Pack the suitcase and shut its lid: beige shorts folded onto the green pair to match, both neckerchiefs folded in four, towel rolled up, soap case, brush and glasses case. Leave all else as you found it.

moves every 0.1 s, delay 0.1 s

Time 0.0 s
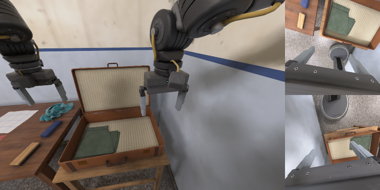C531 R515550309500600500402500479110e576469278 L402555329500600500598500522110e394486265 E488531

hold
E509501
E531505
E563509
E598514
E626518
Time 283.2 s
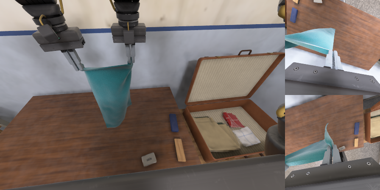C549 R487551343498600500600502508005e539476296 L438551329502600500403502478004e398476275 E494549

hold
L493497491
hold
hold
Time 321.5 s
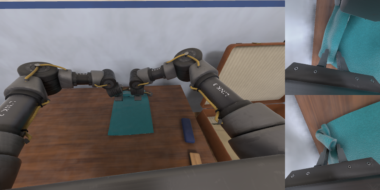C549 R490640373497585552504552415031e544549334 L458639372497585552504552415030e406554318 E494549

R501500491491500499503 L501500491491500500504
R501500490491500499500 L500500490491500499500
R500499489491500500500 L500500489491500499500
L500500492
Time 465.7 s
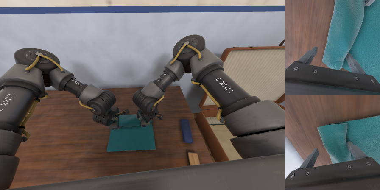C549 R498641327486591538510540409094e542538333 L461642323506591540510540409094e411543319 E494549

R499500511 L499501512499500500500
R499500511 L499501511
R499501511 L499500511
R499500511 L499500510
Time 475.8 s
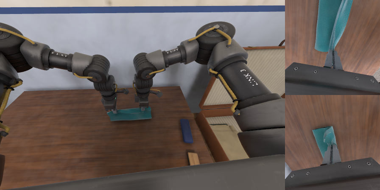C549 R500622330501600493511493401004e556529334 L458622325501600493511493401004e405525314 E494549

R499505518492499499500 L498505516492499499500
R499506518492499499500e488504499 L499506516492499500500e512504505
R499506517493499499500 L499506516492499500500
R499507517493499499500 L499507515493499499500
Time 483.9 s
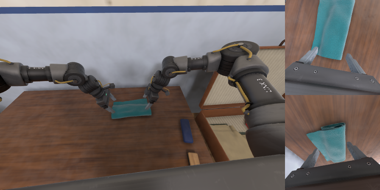C549 R504629346463593495513500401091e585542334 L452629340537593505513500401091e380539304 E494549

R506505498498500511500 L495505497501500489503
R506505498498500515504 L494505497502500486504
R507506498498500516500 L494506497502500484500
R508506499498500516500 L494506497502500483500
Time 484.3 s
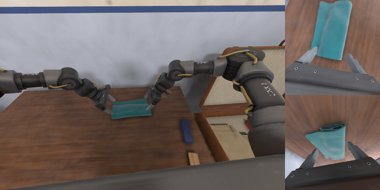C549 R506631346450587493514500401095e595548331 L451631339549587506513500401095e372545298 E494549

R508506499498500516500 L493506497502500483500
R508506499498501517504 L492506496502500484504
R508506498498501517500 L492506496502500484500e484520480
R509506498498500516500 L493506496502500484500e487519482
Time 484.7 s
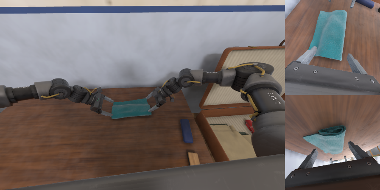C549 R509633345432573491513500401099e608559325 L448633337568573509513500401099e363555289 E494549

R507504499499500513500 L494504497502500487500
R505503500499500510500 L495503498501500490500
L497501499501500494500
R501500500500500502500
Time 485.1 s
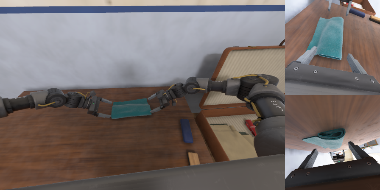C549 R512635345420559489513500401099e615567319 L445635336580559510512500401099e358561282 E494549

hold
hold
hold
R497497502500500497496 L502497502499500504497
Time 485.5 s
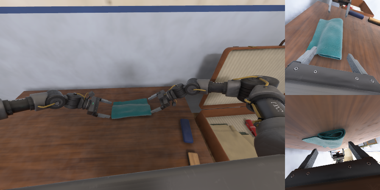C549 R512635345419558489513500401099e616567319 L445635336581557510512500401099e358562282 E494549

R494493504501500492487e489484510 L504493505499499508488
R491489506501499487500e480474517 L506489508498499513500
R490489508502499484491e474470520 L506489509498500516490
R489490509502500482500e468469521 L506490510498500518500
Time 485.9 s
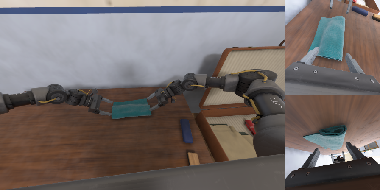C549 R509633347427567489514499401080e612562322 L447633338573567510514500401080e360557285 E494549

R489492510503500482491 L506492511498499518491
R489494511503499481500 L506494512498499519500
R490497510502499481491 L505497511497500519491
R489497511502499481500 L505498513497500519500
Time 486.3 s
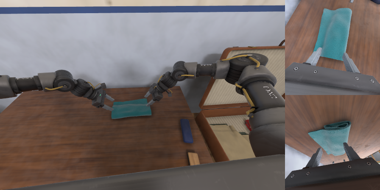C549 R505630351446584492514500401062e598551330 L449630343554584508514500401062e369547295 E494549

R490501511503500482492 L504500512497499518492
R488503513503499483500 L506503514498499517500
R488506514503499484492 L507506515498499516492
R487511515502499484500 L507510516498499516500
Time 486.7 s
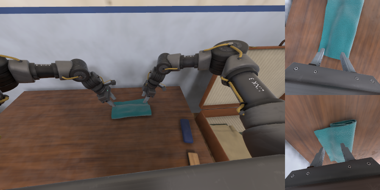C549 R501630356468595495516500401045e578542335 L451630348532595505515500401045e384539307 E494549

R487514516503499484492 L506514516498499516492
R489517514503499484500 L505517515498499516500e551498520
R492517512503499485496 L504518512498499515496
R495518507502499488500 L502517507499499512500
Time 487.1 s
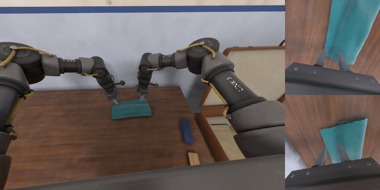C549 R496636362490599498517499401032e555541335 L453636355510599501517500401032e403538316 E494549

R499518503502499492500 L500518502499500509500
R500521501501500496500 L499520500
R500522500 L500522500
R501520500 L500520500
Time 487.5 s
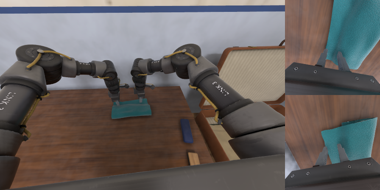C549 R495644363500600499517499402032e542545334 L453644356500600500517500401032e415541320 E494549

R500515500501500500494e497507499 L500514500500500500494
R500507499 L501507499
R500502497500500500495 L501503498500500500490
R500502497 L500503498
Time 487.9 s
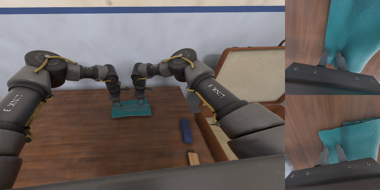C549 R495649363500600500517500402022e540549334 L453648356500600500517500401022e416546321 E494549

R500502498499500500496 L500503498500500500496
R500502497 L500503497
R500502497500500500495 L500503497501500500495
R500502497 L500503496
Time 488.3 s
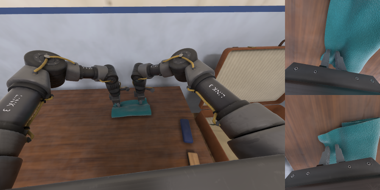C549 R495649362500600500517500402014e541549334 L453648355500600500517500401014e415546320 E494549

R501502498500500500496 L500503497500500500496
R501502497 L500503497
R501502497500500500495 L500503497500500500495
R500501497
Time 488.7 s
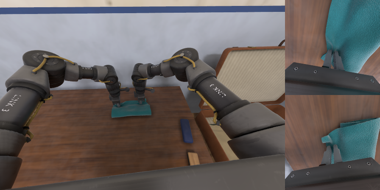C549 R495649361500600500517500402005e542549334 L454648354500600500517500401005e415546320 E494549

R500501498 L500503497
R500501498 L500502497
R501500498 L500501498499500500500
R501499499499500500490 L499500498
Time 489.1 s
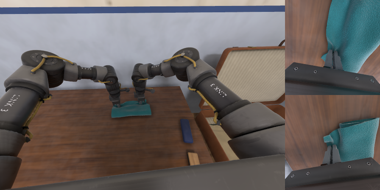C549 R495649360500600500517500402004e542549334 L454648353500600501517501401004e414545320 E494549

R500499499
R500499500
L500500499
hold
hold
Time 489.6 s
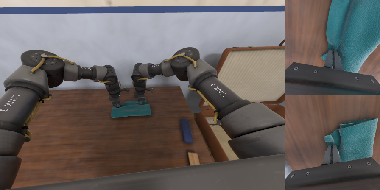C549 R495648360500600499517499402003e542548334 L454648353500600500517500401004e414545320 E494549

hold
R500494499502500500500 L500495499501500500500
R500488497504500500500 L500489498503500500500
R501481496505500501500 L501481496505500501500
R502477493506500501500 L502477494507500501500
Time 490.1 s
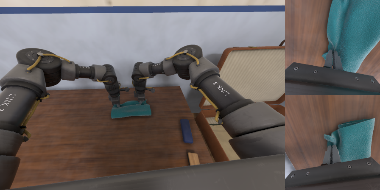C549 R495645359500600503517503402003e544546334 L454645352500600503517503401004e413544319 E494549

R502475492507501501500 L502474493508501501500e491477495
R501476491507501501500 L501475492507501501500e493477495
R501476490 L501476490
R502476488 L501477489
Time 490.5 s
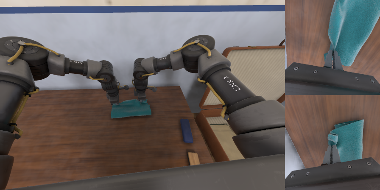C549 R496635356498599512516512402003e549539334 L454635349498599513516513402004e409535318 E494549

R502478485 L501478486
R502478484499500500500e505480497 L502478484499500500500
R502479482498501500500 L502479483498501500500
R502480481498501500500 L502481482497501500500
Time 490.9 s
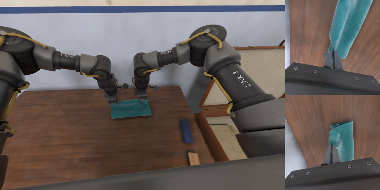C549 R497626351498599512516512402003e552531334 L455626344498599512516512402004e407528316 E494549

R502484479497500499500 L502483480497500500500
R503486477496500499500 L503486478496500500500
R503487476495501499500 L503487476495500499500
R504488474494501499500 L503489474494501499500e497489496
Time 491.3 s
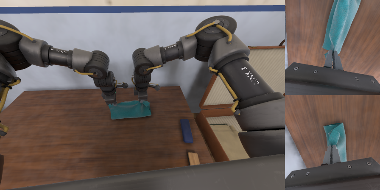C549 R498619342499600507516508402003e554526333 L456619335499600508515508401004e406523314 E494549

R504492473494500499500 L503491473494501499500
R503495472494500499500 L504494473494501499500
R503499472495500499500 L504499473494500499500
R503502473495501499500 L503503474495500500500
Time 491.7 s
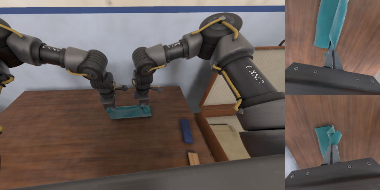C549 R499616331500600500515500401003e556524333 L458616325500600500514500401004e404520312 E494549

R503506473494501499500 L503506473495500500500
R503508472494500500500 L503507473494501499500
R504509473494500500500e500506501 L503509474494501499500
R504510475495501499500e500507502 L503510475494500499500
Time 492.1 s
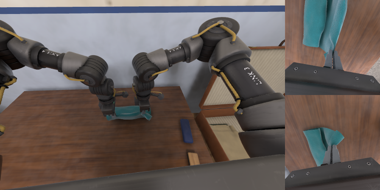C549 R501619320501600493515493401003e556526333 L459619314501600493514493401004e404522313 E494549

R503512476495501499500e497511502 L503513476495500499500
R502514476494500499500 L503514478495500499500
R503517478494500499500 L503517479495501499500
R503518479495501499500 L503518480495501500500e504515506
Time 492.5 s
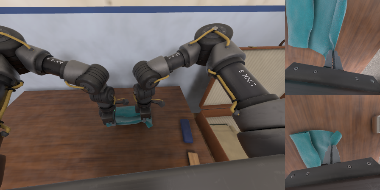C549 R502624310502599486514486402003e555530334 L460624304502599486513486402004e404527314 E494549

R503519480495501500500 L502520480495501500500e506517505
R502520481495500500500 L502520481495500499500e504518504
R502522482495500500500 L502521482495500499500e502522504
R502522484496500499500 L502521485495500499500
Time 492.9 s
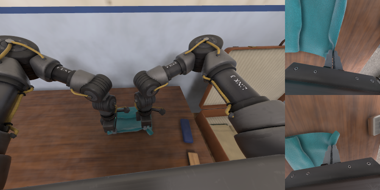C549 R503632302503598479513479403003e554538335 L461632297503598480513479403004e406534316 E494549

R502523485496500499500 L501523485495500499500
R502522485496500500500 L502522484496500499500
R502519482495500500500 L502519482496500500500
R503514480496500500500 L503515481496500500500
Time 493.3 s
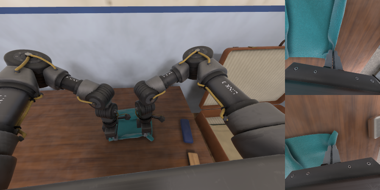C549 R504641296504596474513473404003e553548335 L462641290504596474512473404004e407544318 E494549

R502508486 L502508487
R501503494499500500500
L500500499499500500500
hold
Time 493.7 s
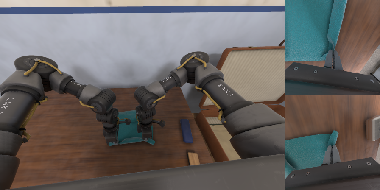C549 R505644291504596471513471405003e552553335 L463644286504596471512471405004e408549318 E494549

hold
hold
R500501495499500499500 L500501494499500500500
R501503490498500499510 L501503489499500500510
R501503490499500500507 L501503490500500500506
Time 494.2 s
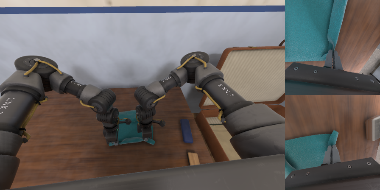C549 R505644291504596471513470405003e552553335 L463644285504595470512470405004e408549318 E494549

R501501493501500501509 L501501494501500500514
R501500495502500501500 L501500496502500500500
R501500495502500500514 L501500495502500500514
R501500495 L500500494
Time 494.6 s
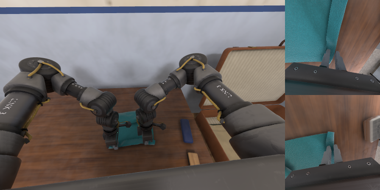C549 R505645288504596471513471405015e551554335 L463645282503596471512471405018e409551319 E494549

R501500494501500500506 L500500494501500500506
R501501493 L501500493
R501501492 L502501492500500500500
R501501488499500500500 L502501488499500500500
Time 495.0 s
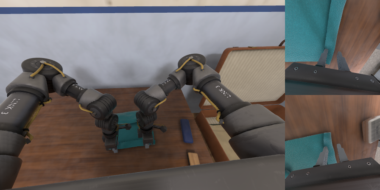C549 R506645285504596473513472405030e550555335 L463645280504596473512473405030e410551319 E494549

R502499484498500500504e494501499 L502500484498500500503
R502496485498500499500 L501496485498500500500
R501491491498500499506 L501491490498500500507
R500482497499500500500 L500481497e500480501
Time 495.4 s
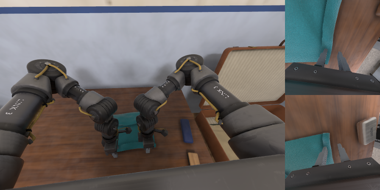C549 R506645280504596471513471405034e548555335 L464645274503596471512471405033e412553319 E494549

R500474503501500501508 L500474503501500499508e498471499
R499476508503501502500 L500476509503500499500
R498483512505501503509 L499483513505500498508
R497488519505501504500 L498488519506499497500
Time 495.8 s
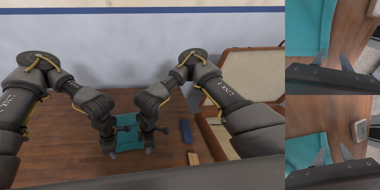C549 R506637281503596472513472405048e549548335 L464637275504596472512472405048e412544319 E494549

R497489525505500505508 L497490524507499496509
R497491530505501505500 L497491529507499497500
R496492532506501505508 L497492532507499497508
R497493533506501505500 L497493534507499497500
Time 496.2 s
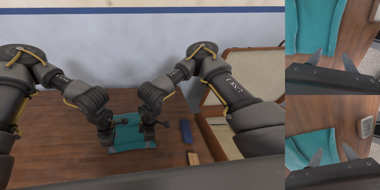C549 R505633290496598479513479403065e555543336 L463633284509598481512480403065e405539317 E494549

R497495533506501505508 L496495534506499497508
R497497532506501505500 L496497532506500496500
R497498532505501505506 L497498531506500496505e483497492
R498499530504500505500 L497499529506499495500e481499491
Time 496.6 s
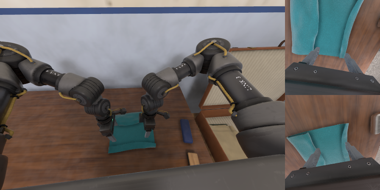C549 R503630303489599487513488402081e563540336 L461630298514599490512488401081e397536314 E494549

R499499528503500506505 L496499527505499495505
R500499527502500507500e522501498 L495499527504499494500
R501500528502501507505 L494500527503500494506
R502501529502501507500 L494501527503500494500
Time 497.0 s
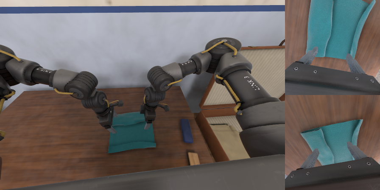C549 R503629315481598491514493401092e571540336 L460629309521598497513494401091e390536310 E494549

R502502528502500507505 L494501527504500494505
R503502528502500507500 L493502527504499494500
R504502527502501506503 L493502525504499494503
R503502522502501505500 L493502521503499495500
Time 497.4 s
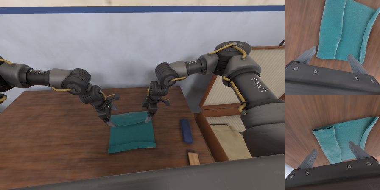C549 R503630327472596493514497401102e581543334 L457630320529596501512498401102e382539306 E494549

R502502516502500504500 L495502516502500497500
R501501509 L497502508501500498500
hold
hold
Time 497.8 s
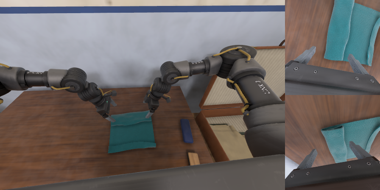C549 R504631334466594495513500401105e586545334 L455631327534594504513500401105e378542303 E494549

R500500499 L500499500
hold
hold
R497502498500500498500 L503502498500500503500
